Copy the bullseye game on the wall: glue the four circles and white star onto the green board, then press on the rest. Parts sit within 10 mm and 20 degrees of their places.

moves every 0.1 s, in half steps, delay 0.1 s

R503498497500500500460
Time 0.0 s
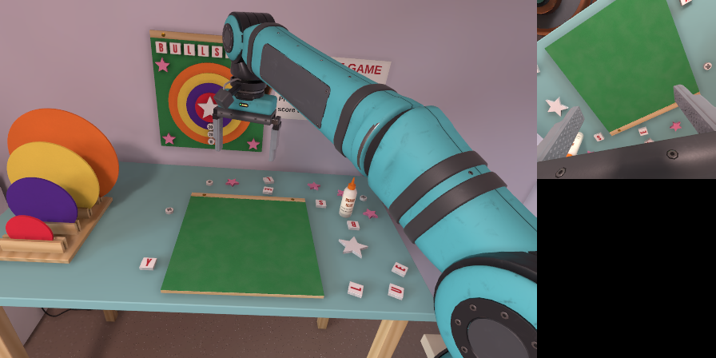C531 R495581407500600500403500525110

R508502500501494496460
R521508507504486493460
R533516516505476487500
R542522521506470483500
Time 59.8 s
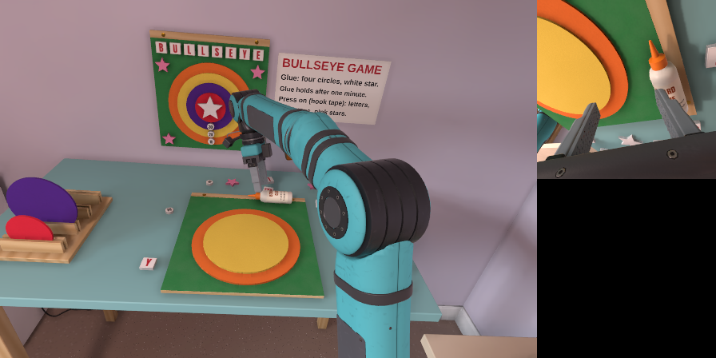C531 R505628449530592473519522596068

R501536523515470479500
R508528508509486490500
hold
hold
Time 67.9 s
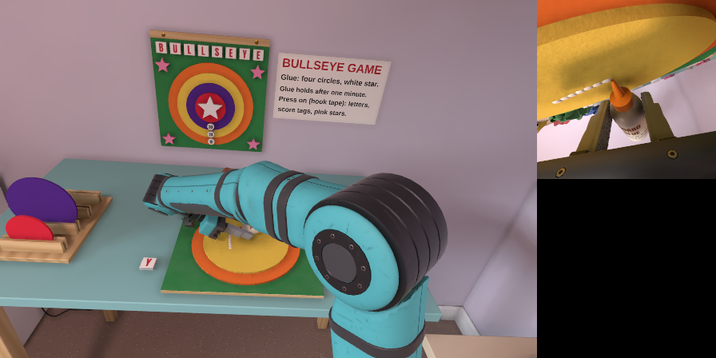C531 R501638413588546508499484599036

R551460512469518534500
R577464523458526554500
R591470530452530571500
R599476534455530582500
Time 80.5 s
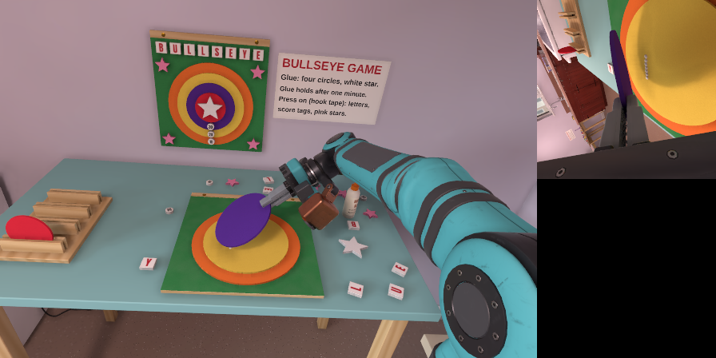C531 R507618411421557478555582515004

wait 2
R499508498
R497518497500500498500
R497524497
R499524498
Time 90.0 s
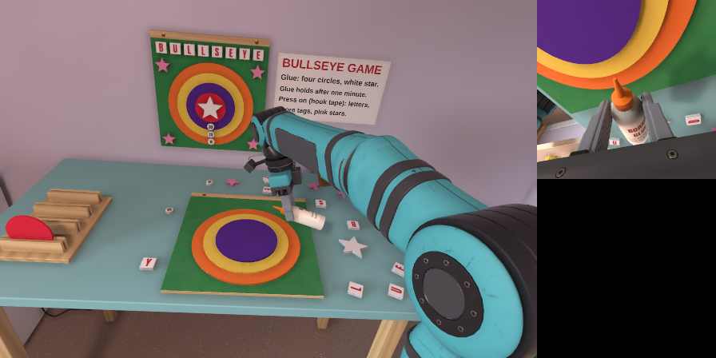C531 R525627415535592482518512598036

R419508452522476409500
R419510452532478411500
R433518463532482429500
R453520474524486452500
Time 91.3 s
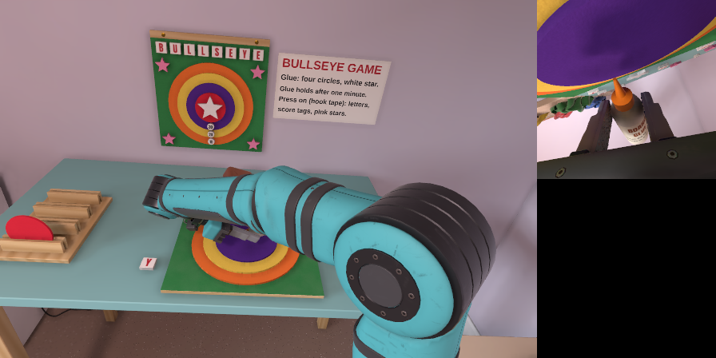C531 R505632404590544509498484599036

R505524497
R503518505
R501508515
R500502527
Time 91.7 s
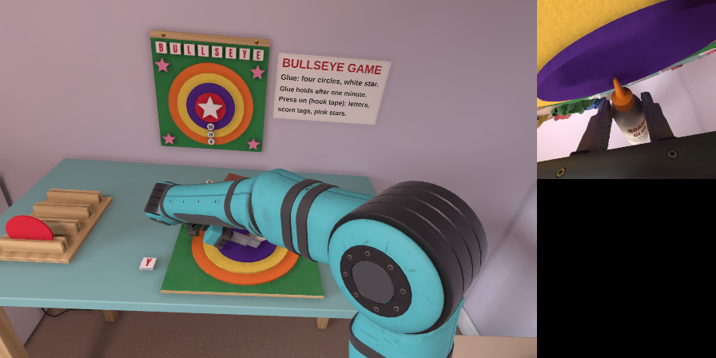C531 R506637404590543509498484599036

R498498533
R497498536
R498498534
R498498526
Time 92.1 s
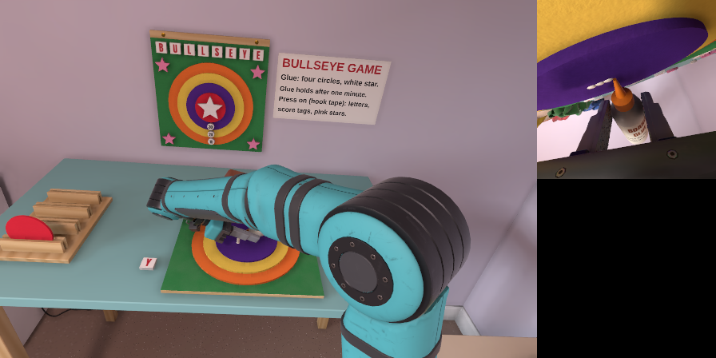C531 R505637410590543509498484599036

R501498515
hold
hold
hold
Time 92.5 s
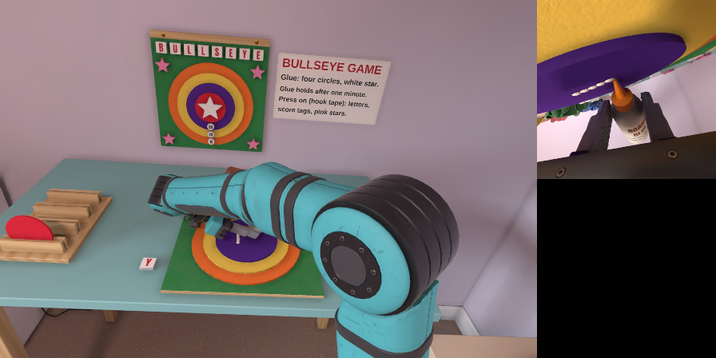C531 R505637413590543509498484599036

hold
hold
hold
R502496499
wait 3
R503484497498500500500
R506474499494496501500
R519462507479486501500
R533460516460470503500
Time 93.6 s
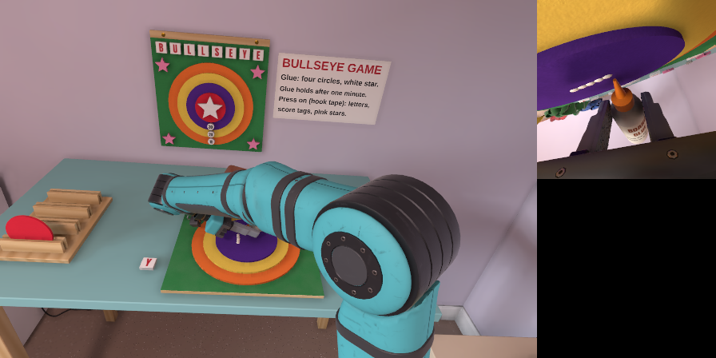C531 R505635413590543508498485599036

R551464527440454502500
R564468534424440500500
R573474540417430496500
R576476541413424493500
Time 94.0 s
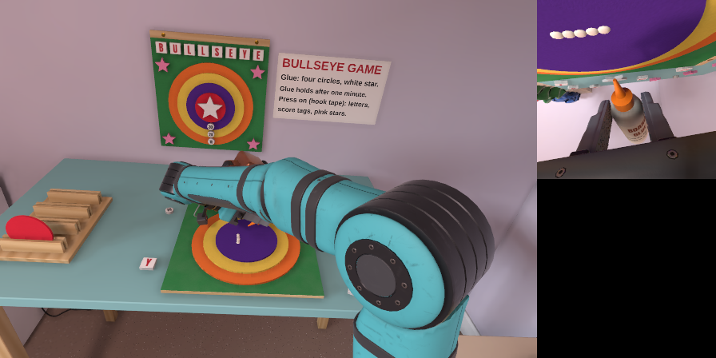C531 R512630417587548514477514596036

R576480543414420489500
R576482541415418486500
R575484541418416480500
R575486541420416474500
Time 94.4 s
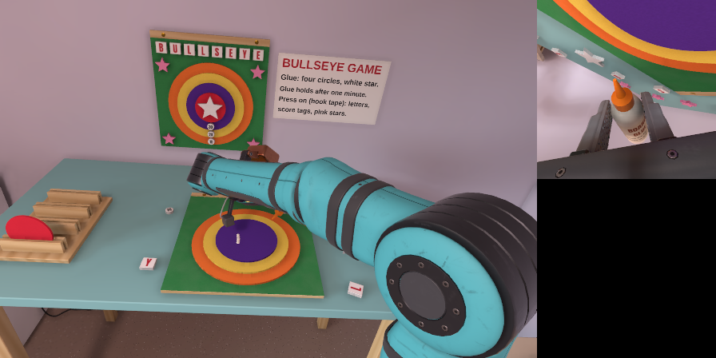C531 R524627424580554526443557560036

R575486541423414471500
R574488543424414467500
R576486541427414462500
R575488541430414458500
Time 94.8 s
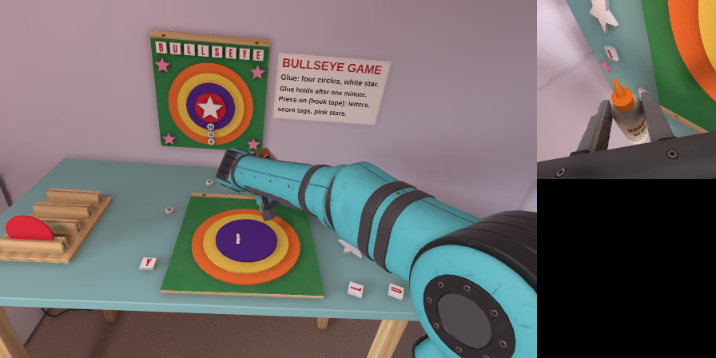C531 R536625431574556538440580498036

R575488541433416453500
R575490541434416451500
R573490540437416446500
R573492540438416442500
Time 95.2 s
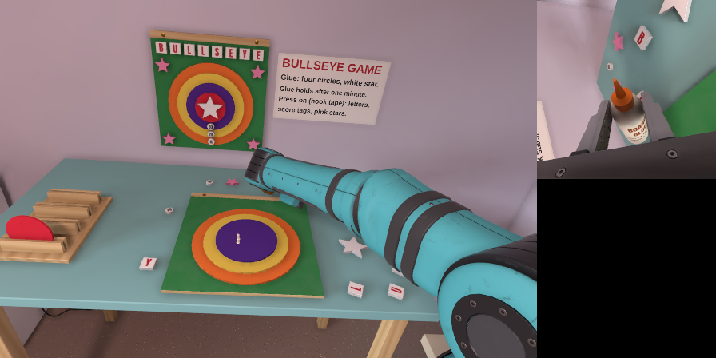C531 R549624439567556549476579444036

R571492540441418438500
R571494540444420435500
R571496538446420433500
R569502537449422432500
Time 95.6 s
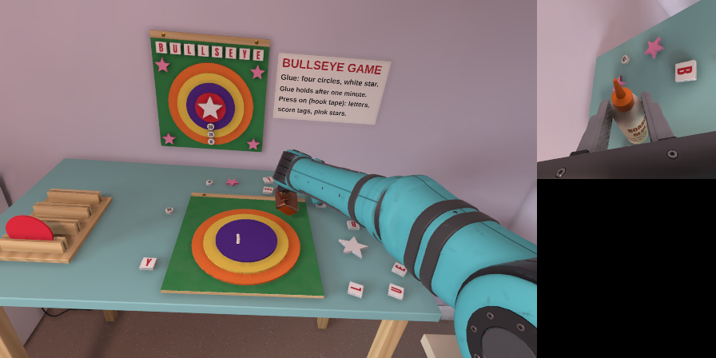C531 R560623446559554560532553421036

R564508534454430435500
R553514529463442442500
R537522519475460459500
R520528509487476476500
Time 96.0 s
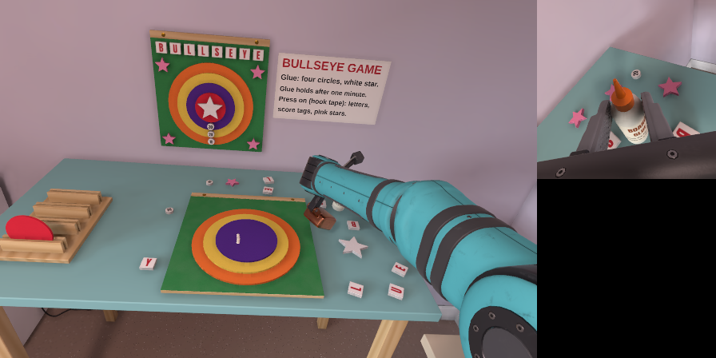C531 R571624452552551569575512435036

R508526502494490490500
R502520499
hold
R501504496
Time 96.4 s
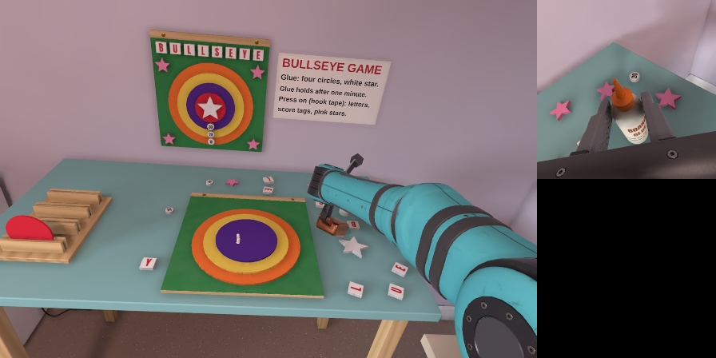C531 R574629454550550571582500443036

hold
hold
hold
R500500498500500500532
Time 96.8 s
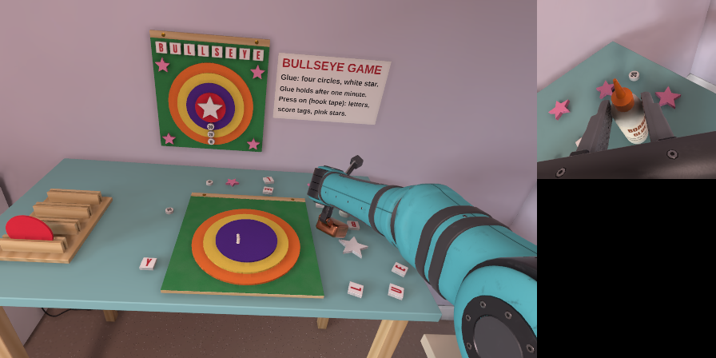C531 R574629453550550571582500443036

hold
hold
hold
R499496496
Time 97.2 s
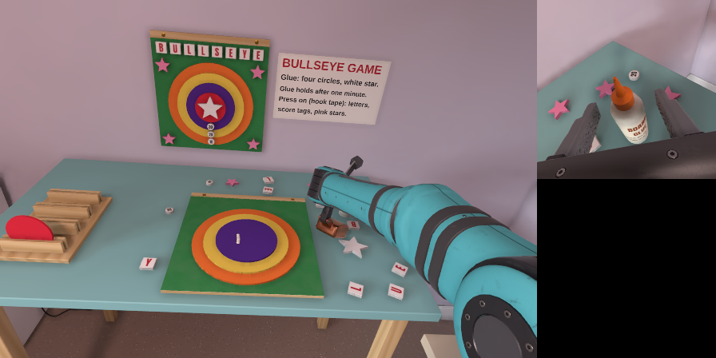C531 R574630453550550571582500443068

R491488486
R482480473501502502474
R460468453503506511500
R437460437508512527500
R404456427516524553500
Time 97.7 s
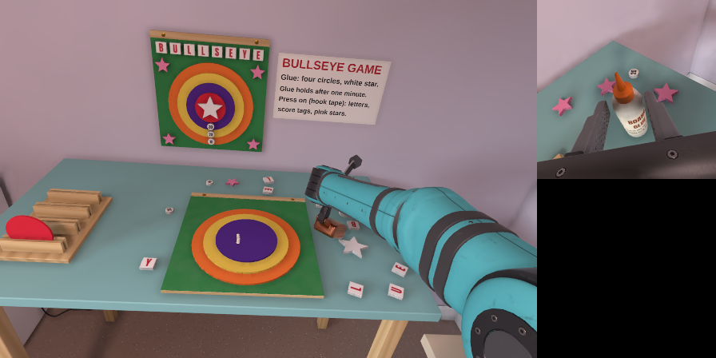C531 R571627450550550571582502442042

R381456422522538577500
R368462425525548592500
R365468430523554600500
R365472436521556602500
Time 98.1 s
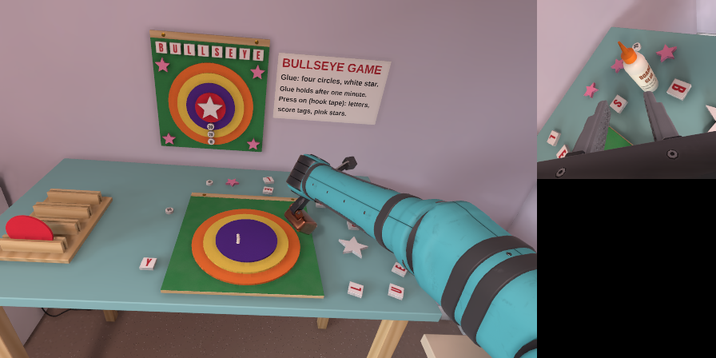C531 R554621438542559569563535431042

R364474442516560603500
R359478443511562599500
R355480446507564598500
R348484449501568597500
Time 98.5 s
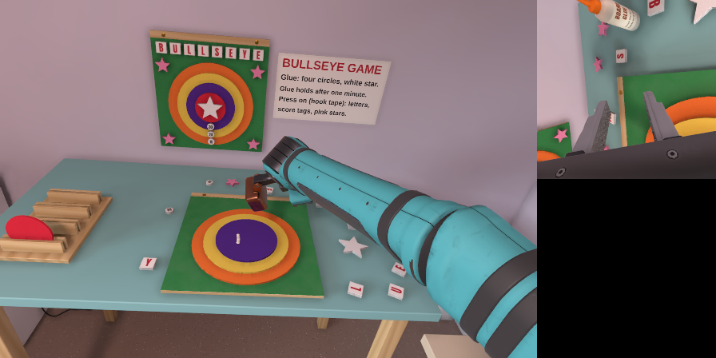C531 R532616428527572564509565424042

R341486451497570598500
R334490454491572597500
R328494454486572593500
R323496457480574590500
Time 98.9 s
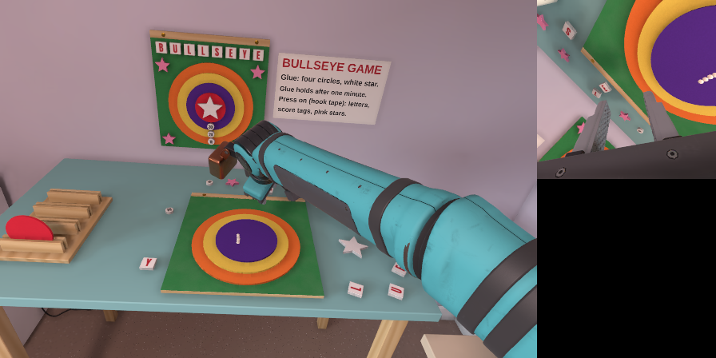C531 R506614420508582557446552433042

R320500461474574588500
R320502462469576585500
R320502462463576584500
R324502463458578580500
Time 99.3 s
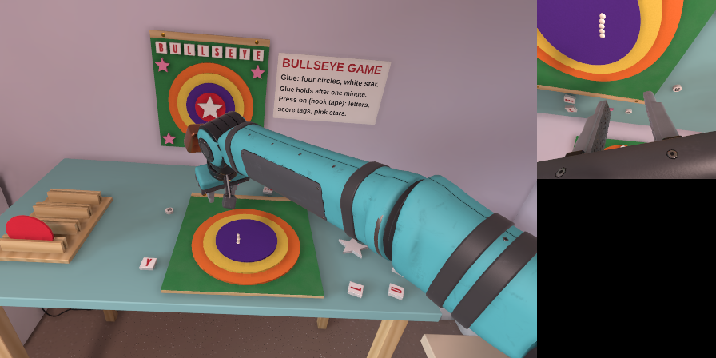C531 R477614414487587547408507462042

R330502463453578577500
R338504465447578574500
R342504464441576572500
R350504464436574569500
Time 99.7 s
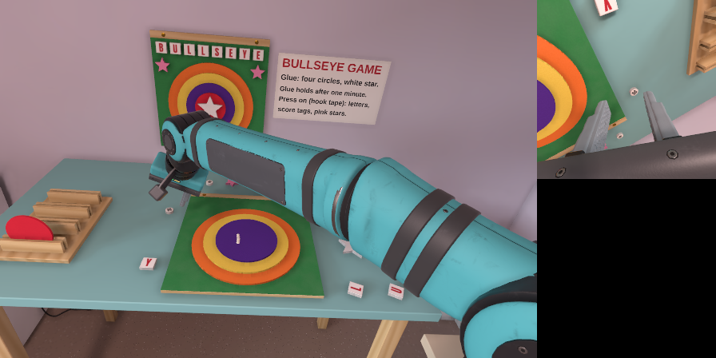C531 R449615408467588535408462508042

R355504463431572564500
R361504464426572560500
R362506465421570555500
R364508465415568552500
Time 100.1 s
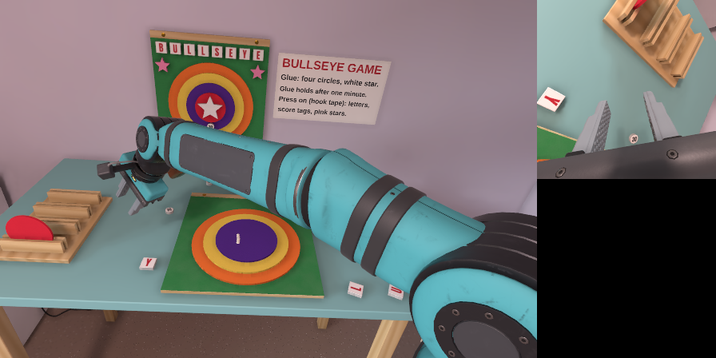C531 R425616402447582521440446559042

R362512465413564547500
R362520467413556543500
R365526471420548534500
R392528480441534525500
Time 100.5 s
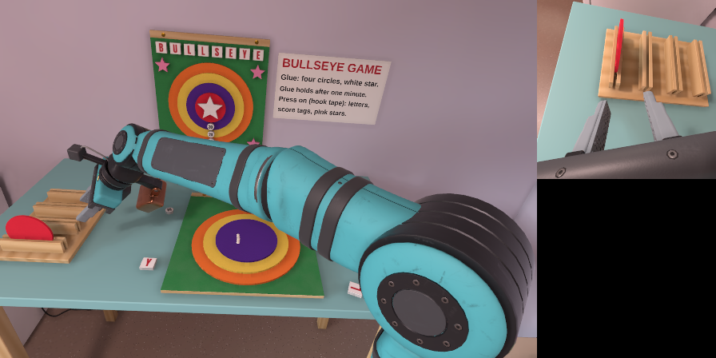C531 R402618396431572506481474595042

R423526487464520514500
R460516494484510508500
R483506496
hold
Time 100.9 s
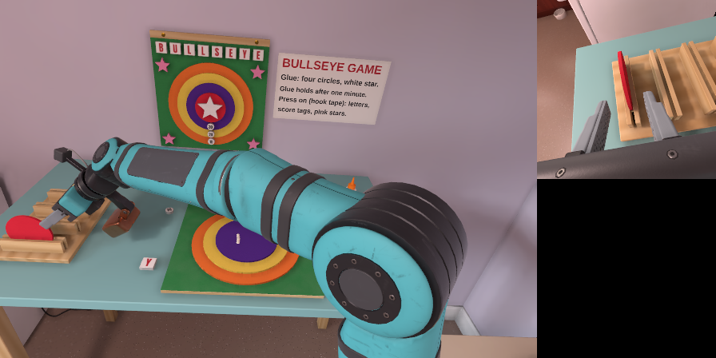C531 R387623394424565499498499600042

R500500498500500500500
hold
hold
R484512498
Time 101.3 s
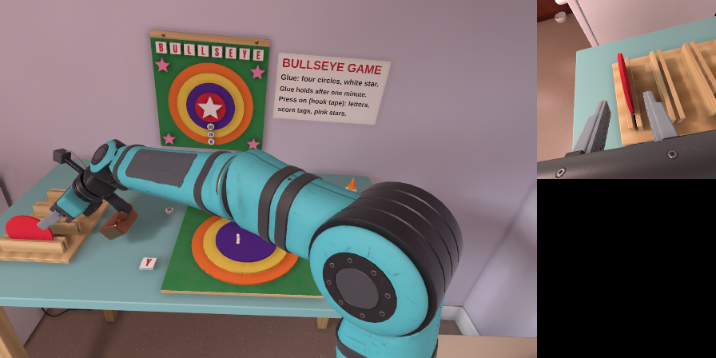C531 R387623394423564499499500600042

R467526498498498500500
R453536497
R455536497
R470522497
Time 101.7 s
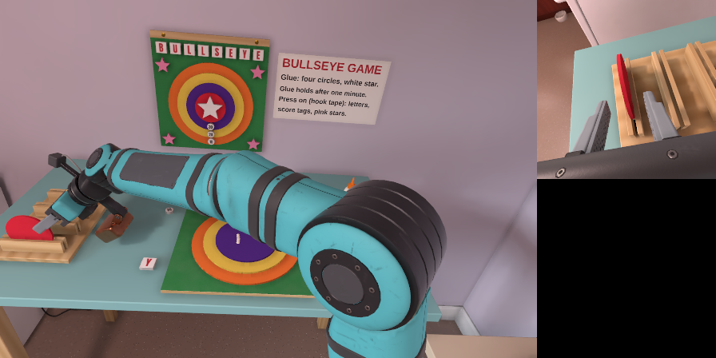C531 R382627394424565498498501600042

hold
hold
hold
R500498498500500500460
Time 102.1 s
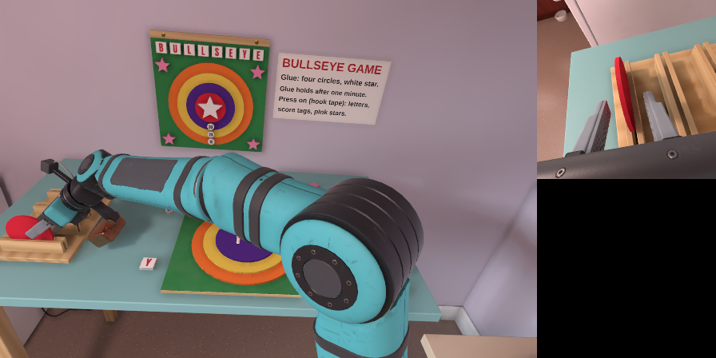C531 R379630394424565498498501600042

R500498498500500500460
R500498498500500500471
hold
hold
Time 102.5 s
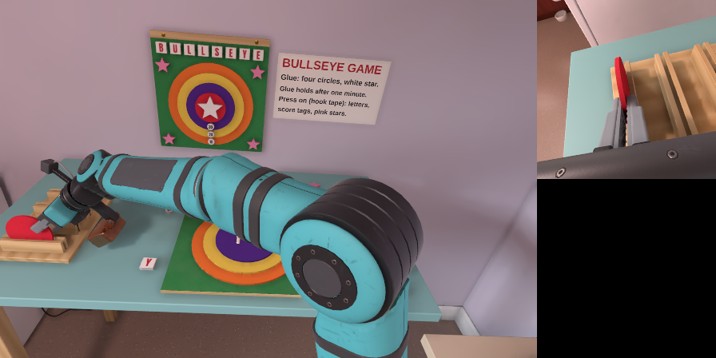C531 R378630394424565498498501600004

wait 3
R503480497
R503462497
R503432497
R509414498498500501500
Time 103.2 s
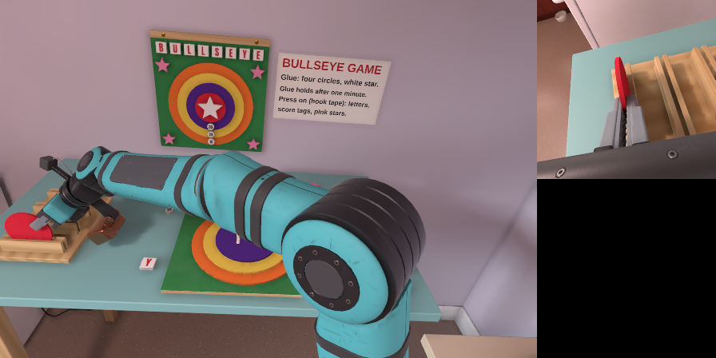C531 R379627394424565498498501600004

R534414502492506500500
R570426507483512496500
R616448514471522493500
R648466519462528489500
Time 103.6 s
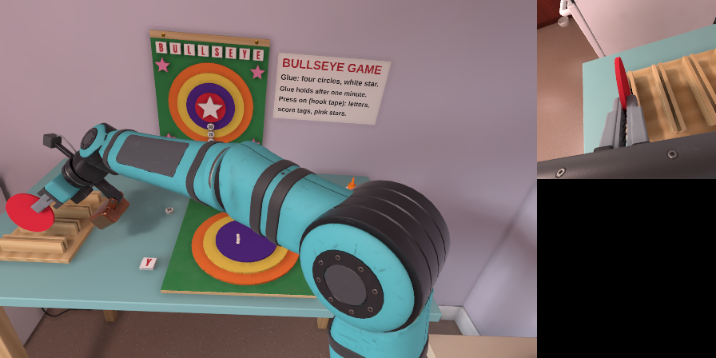C531 R385614394424565497502507600004

R668482520453532489500
R674492522451532488500
R676500522451532490500
R676506522451532490500
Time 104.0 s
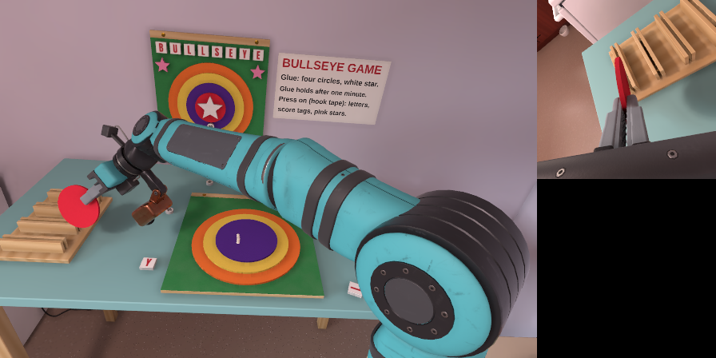C531 R412611398427568493520531593004

R676510520451534490500
R676512520450534492500
R676512520452534495500
R676514522451532496500
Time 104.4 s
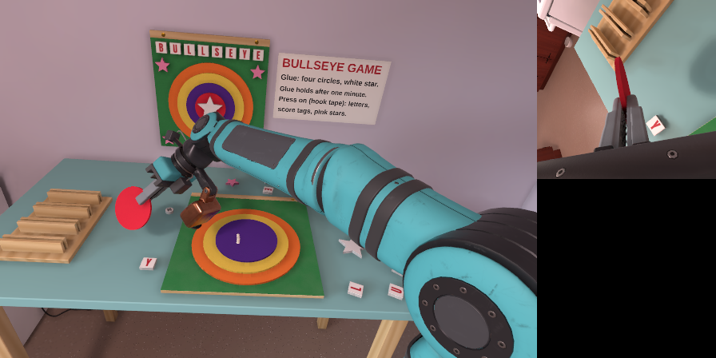C531 R440613402428569488538554575004

R674516522451532496500
R674518522451530498500
R672520521452530501500
R670524521452530501500
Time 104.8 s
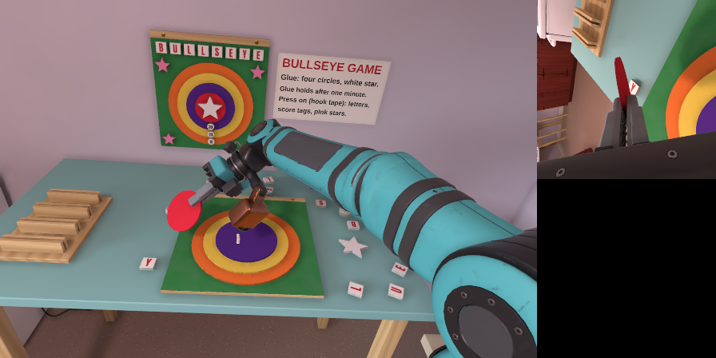C531 R469616406426565482550571550004

R662530521456528502500
R648536519460526503500
R612538513470518503500
R572536507479512501500
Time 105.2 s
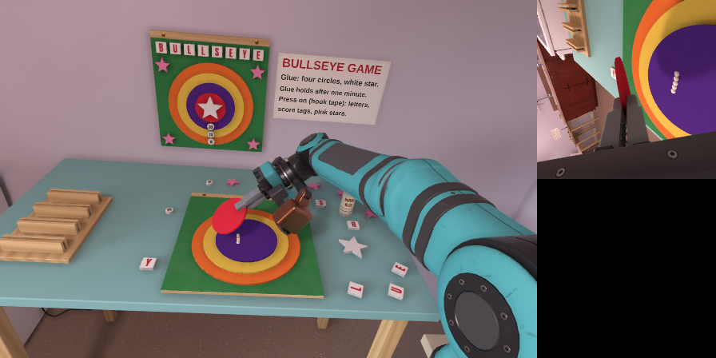C531 R495621410422559479555580523004

R534524502
hold
R504504499
hold
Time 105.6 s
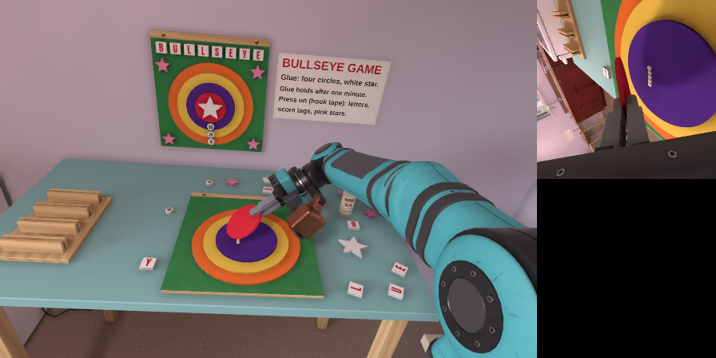C531 R501625410421557478555582515004

hold
hold
R500508498
R499520498
R499528498
